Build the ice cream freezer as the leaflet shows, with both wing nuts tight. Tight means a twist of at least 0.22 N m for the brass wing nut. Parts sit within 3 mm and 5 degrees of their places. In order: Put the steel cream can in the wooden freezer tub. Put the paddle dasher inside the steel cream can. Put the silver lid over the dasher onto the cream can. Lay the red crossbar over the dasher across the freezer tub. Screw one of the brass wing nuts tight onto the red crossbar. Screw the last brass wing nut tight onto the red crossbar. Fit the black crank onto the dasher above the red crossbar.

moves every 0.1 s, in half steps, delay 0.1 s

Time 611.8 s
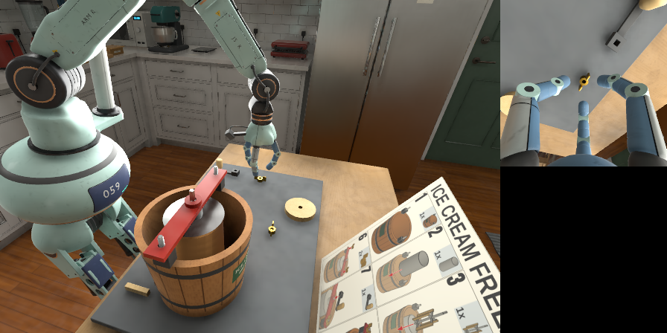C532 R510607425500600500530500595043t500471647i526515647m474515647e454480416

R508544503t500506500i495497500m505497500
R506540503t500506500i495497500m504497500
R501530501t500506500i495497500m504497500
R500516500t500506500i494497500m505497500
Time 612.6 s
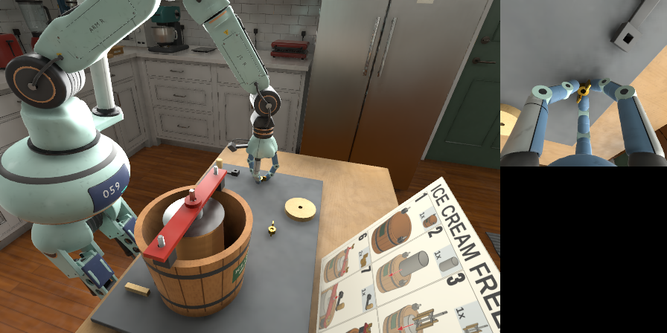C532 R512616425500600500531500595019t500484647i515509647m484509647e459486417

Rt500500499i499499499m505497499
Rm506496499
Rm506496499
hold
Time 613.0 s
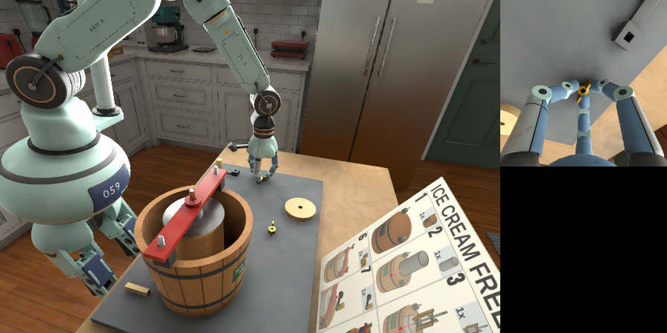C532 R512616425500600500531500595016t500483647i514509647m488507647e459486417

Rt500503498i496497498m503498498
R497502500t500508497i490494495m506496496
R497490500t500511495i485491492m511494493
R499474499t500512495m512493493
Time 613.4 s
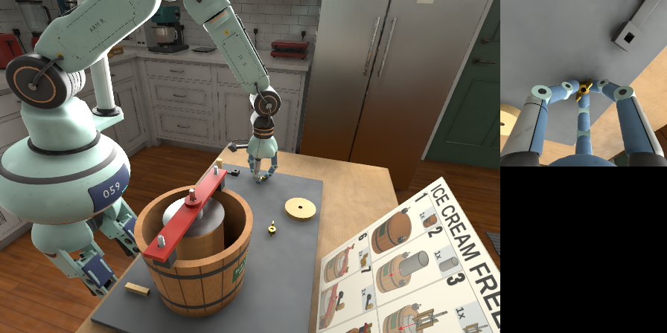C532 R512616425500600500531500595012t500485646i513508646m490506646e458485417

R499466496500498500500t500511495i486491492
R494464489500492500500m512494493
R490456473500482500500i487490492
R483446458500472500500
